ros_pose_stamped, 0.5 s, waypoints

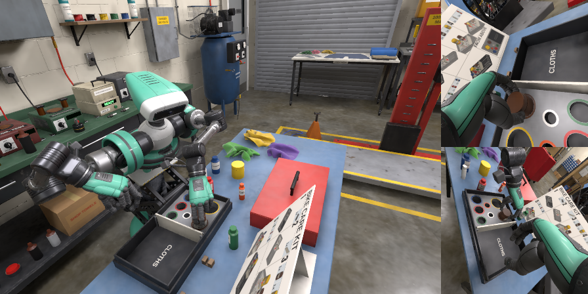R 460 -433 205, 0 0 -100, 64 77 0, 36, tips 15 22 124, 23 72 125, 6 72 125, -10 40 66, -22 39 59. L 572 -250 71, 0 0 -100, -70 71 0, 40, tips 15 -19 124, 24 -74 125, 6 -75 125, -10 -43 56, -22 -42 51. Base. Camera 987 -666 663, -51 70 -49, 82 57 -5
right_pose: {position: {x: 0.4595, y: -0.4326, z: 0.2053}, orientation: {x: 0.343, y: 0.939, z: 0.002, w: 0.000}}
right_gripper: {position: 0.0358}
right_thumb: {thumb_x: 0.0150, thumb_y: 0.0216, thumb_z: 0.1242}
right_index: {index_x: 0.0233, index_y: 0.0725, index_z: 0.1250}
right_middle: {middle_x: 0.0061, middle_y: 0.0722, middle_z: 0.1255}
right_ring: {ring_x: -0.0097, ring_y: 0.0402, ring_z: 0.0657}
right_little: {little_x: -0.0216, little_y: 0.0389, little_z: 0.0592}
left_pose: {position: {x: 0.5717, y: -0.2503, z: 0.0711}, orientation: {x: -0.381, y: 0.925, z: 0.002, w: 0.001}}
left_gripper: {position: 0.0404}
left_thumb: {thumb_x: 0.0153, thumb_y: -0.0189, thumb_z: 0.1242}
left_index: {index_x: 0.0243, index_y: -0.0739, index_z: 0.1254}
left_middle: {middle_x: 0.0060, middle_y: -0.0747, middle_z: 0.1253}
left_ring: {ring_x: -0.0100, ring_y: -0.0428, ring_z: 0.0559}
left_little: {little_x: -0.0220, little_y: -0.0420, little_z: 0.0510}
base: {forward: 0.0000, left: 0.0000, turn_left: 0.000}

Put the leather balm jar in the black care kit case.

right_pose: {position: {x: 0.4594, y: -0.4325, z: 0.2054}, orientation: {x: 0.343, y: 0.939, z: 0.002, w: 0.001}}
right_gripper: {position: 0.0359}
right_index: {index_x: 0.0233, index_y: 0.0726, index_z: 0.1250}
right_middle: {middle_x: 0.0061, middle_y: 0.0722, middle_z: 0.1254}
right_ring: {ring_x: -0.0098, ring_y: 0.0397, ring_z: 0.0651}
right_little: {little_x: -0.0210, little_y: 0.0388, little_z: 0.0584}
left_pose: {position: {x: 0.5711, y: -0.2506, z: 0.0705}, orientation: {x: -0.381, y: 0.925, z: 0.001, w: 0.002}}
left_gripper: {position: 0.0460}
left_thumb: {thumb_x: 0.0152, thumb_y: -0.0159, thumb_z: 0.1238}
left_index: {index_x: 0.0243, index_y: -0.0775, index_z: 0.1257}
left_middle: {middle_x: 0.0061, middle_y: -0.0784, middle_z: 0.1255}
left_ring: {ring_x: -0.0101, ring_y: -0.0430, ring_z: 0.0558}
left_little: {little_x: -0.0216, little_y: -0.0420, little_z: 0.0509}
base: {forward: -0.0001, left: 0.0000, turn_left: 0.000}
